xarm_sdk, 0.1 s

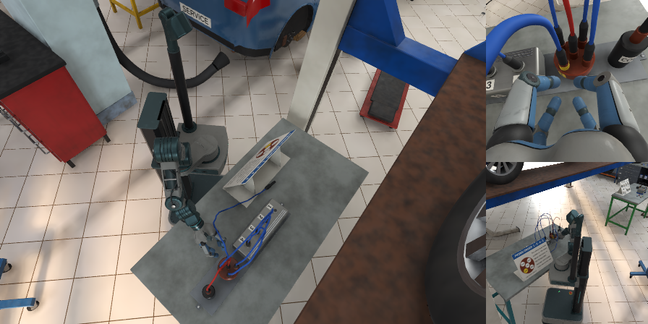R 182 -519 80, 55 -42 -72, -82 -11 -56, 40, tips 0 -30 157, 29 0 158, 0 29 157, -29 0 158. Base. Camera 264 -809 1363, 1 52 -86, 100 6 4
arm.set_servo_cartesian([182.4, -518.5, 79.9, -142.3, -23.9, -100.0])
arm.set_gripper_position(211)
arm.move_thumb(0.0, -29.6, 157.2)
arm.move_index(29.4, 0.0, 157.7)
arm.move_middle(0.0, 29.2, 157.4)
arm.move_ring(-29.3, 0.0, 157.7)
base.move(0.0, 0.0, 0.0)

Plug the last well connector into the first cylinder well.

arm.set_servo_cartesian([177.1, -522.4, 80.8, -142.3, -23.9, -100.0])
arm.set_gripper_position(215)
arm.move_thumb(0.0, -29.9, 158.1)
arm.move_index(29.3, 0.0, 157.8)
arm.move_middle(0.0, 29.3, 157.6)
arm.move_ring(-29.2, 0.0, 158.0)
base.move(0.1, 0.0, 0.0)
